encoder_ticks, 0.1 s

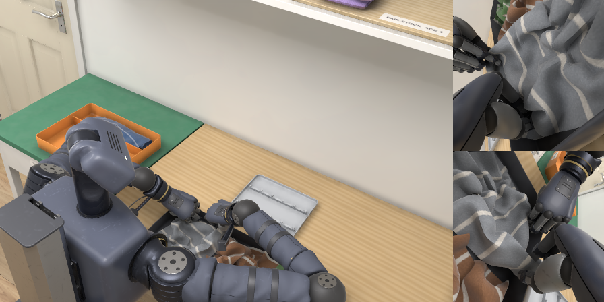R joints 93 63 -98 136 83 -41 -28, 402 -110 61, 39 5 -92, -8 100 2, 0, tips 14 36 125, 17 50 125, 6 45 63, -10 43 55, -22 42 50. L joints 59 40 -77 137 39 -64 -1, 400 12 18, 50 0 -86, -5 100 -3, 0, tips 12 -39 125, 17 -48 124, 6 -44 74, -9 -40 66, -21 -39 60. Torso joints 546. Camera -437 -707 1183, 64 45 -62, 61 -79 5
3108,2769,928,3590,2987,1576,1728,0,14,36,125,17,50,125,6,45,63,-10,43,55,-22,42,50,2724,2506,1176,3604,2490,1324,2035,0,12,-39,125,17,-48,124,6,-44,74,-9,-40,66,-21,-39,60,546

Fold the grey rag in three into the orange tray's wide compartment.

3108,2768,928,3589,2988,1576,1728,0,17,55,119,20,34,118,6,45,63,-10,44,55,-21,42,51,2721,2508,1174,3600,2490,1328,2032,0,19,-72,109,24,-18,107,6,-44,72,-9,-40,63,-21,-39,57,545
